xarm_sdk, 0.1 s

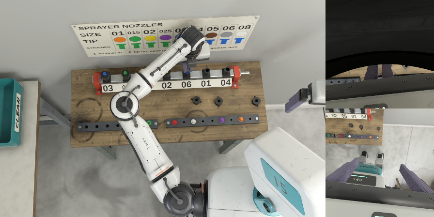R 300 -100 494, 0 0 -100, 0 -100 0, 128. L 534 226 133, 0 0 -100, 19 -98 0, 11. Base. Camera 46 279 1399, 25 2 -97, 6 -100 -1
right.set_servo_cartesian([300.0, -99.9, 494.2, -179.9, 0.0, 0.0])
right.set_gripper_position(850)
left.set_servo_cartesian([534.1, 226.1, 133.1, -179.8, 0.1, 11.1])
left.set_gripper_position(71)
base.move(0.0, 0.0, 0.0)

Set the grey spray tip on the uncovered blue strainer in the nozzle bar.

left.set_servo_cartesian([533.4, 226.0, 126.5, -179.8, 0.1, 11.1])
left.set_gripper_position(48)
